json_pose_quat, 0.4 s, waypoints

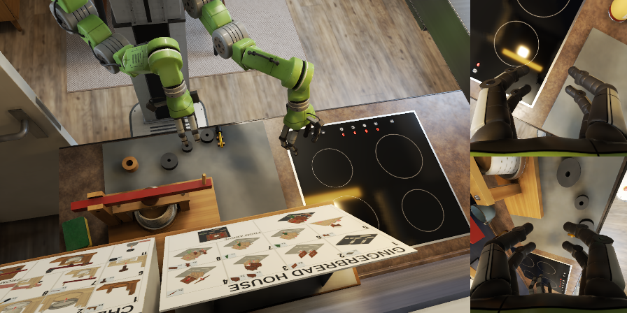R 484 78 187, 39 16 -91, -92 3 -39, 47, tips 19 -31 146, 18 32 146, -18 32 147, -18 -31 146. L 555 418 148, 40 18 -90, 43 -90 0, 61, tips 18 39 147, 18 -38 147, -18 -39 147, -18 38 147. Base. Camera 934 41 1057, -37 16 -91, 20 97 9
{"right": {"position": [0.484, 0.078, 0.187], "rotation": [0.199, -0.692, 0.688, -0.084], "gripper": 0.047, "thumb": [0.019, -0.031, 0.146], "index": [0.018, 0.032, 0.146], "middle": [-0.018, 0.032, 0.147], "ring": [-0.018, -0.031, 0.146]}, "left": {"position": [0.555, 0.418, 0.148], "rotation": [0.048, -0.951, -0.213, -0.219], "gripper": 0.061, "thumb": [0.018, 0.039, 0.147], "index": [0.018, -0.038, 0.147], "middle": [-0.018, -0.039, 0.147], "ring": [-0.018, 0.038, 0.147]}, "base": [0.000, 0.000, 0.000]}

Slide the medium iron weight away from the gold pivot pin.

{"right": {"position": [0.422, 0.140, 0.064], "rotation": [0.072, -0.686, 0.721, 0.067]}, "left": {"position": [0.554, 0.418, 0.148], "thumb": [0.018, 0.038, 0.147], "middle": [-0.018, -0.038, 0.147]}}
